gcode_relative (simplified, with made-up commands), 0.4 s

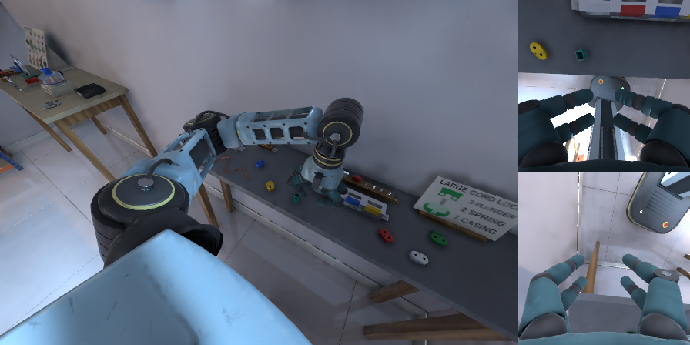R 368 -352 928, 0 0 -100, -41 91 0, 50, tips 19 -33 131, 19 33 131, -19 33 131, -19 -33 131. L 392 165 975, 0 1 -100, 29 -96 -1, 23, tips 19 20 109, 19 -20 109, -19 -20 109, -19 20 109. Base. Head 48 48. Camera 105 52 1372, 45 51 -74, 75 -67 -1

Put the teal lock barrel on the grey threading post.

T1 G91 G1 X0.0 Y1.3 Z0.5 A0.0 B0.0 C0.0 S51.0
T2 G91 G1 X0.0 Y1.3 Z-0.2 A0.0 B0.0 C0.0 S23.4
M100 (base) 6.7 66.6 1.8
